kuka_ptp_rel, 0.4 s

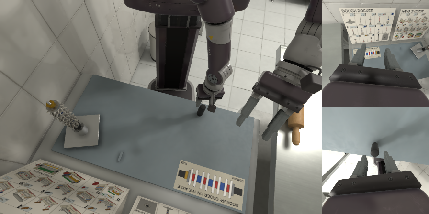R joints -47 60 44 56 0 20 -138, 344 111 127, 0 0 -100, 9 -100 0, 47. L joints 6 9 50 87 102 27 48, 560 144 438, 63 -37 -68, -53 -85 -1, 53. Torso joints 921. Base. Camera 708 -70 849, -42 -1 -91, -3 100 1

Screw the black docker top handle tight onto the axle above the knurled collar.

R: PTP_REL {A1 0.17, A2 2.02, A3 -0.56, A4 -1.33, A5 0.01, A6 -0.11, A7 -0.17}
L: PTP_REL {A1 0.02, A2 0.07, A3 -0.05, A4 -0.03, A5 -0.06, A6 0.01, A7 0.06}
